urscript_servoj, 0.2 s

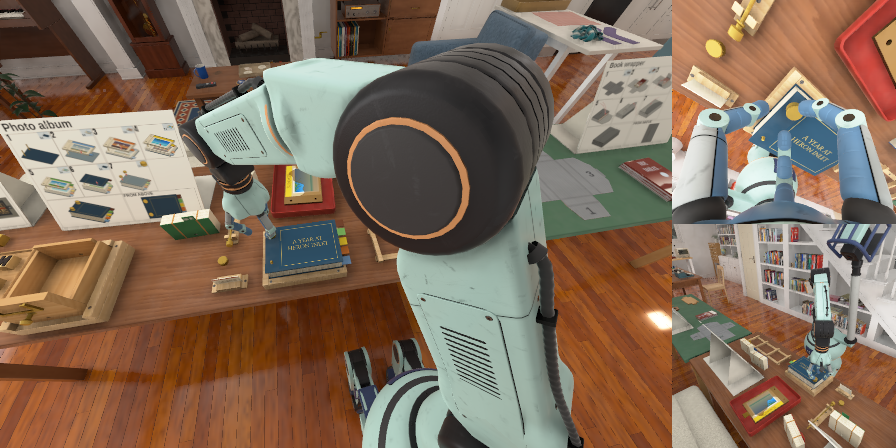R joints -40 22 87 -8 63 122, 398 328 950, 0 -1 -100, 19 -98 1, 40, tips 0 -28 146, 24 14 146, -24 15 146. Torso joints 183. Base. Head -10 55. Camera 49 197 1421, 57 -10 -82, -17 -98 0
servoj([-0.6930, 0.3901, 1.5226, -0.1380, 1.0957, 2.1317])
rq_move(184)
set_thumb([0.000, -0.028, 0.146])
set_index([0.024, 0.014, 0.146])
set_middle([-0.024, 0.015, 0.146])
set_torso([0.183])
set_base([0.000, 0.000, 0.0000])
set_head([-0.1748, 0.9590])

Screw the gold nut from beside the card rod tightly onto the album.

servoj([-0.7095, 0.4029, 1.5041, -0.1432, 1.1019, 1.7570])
set_base([0.000, 0.000, 0.0001])
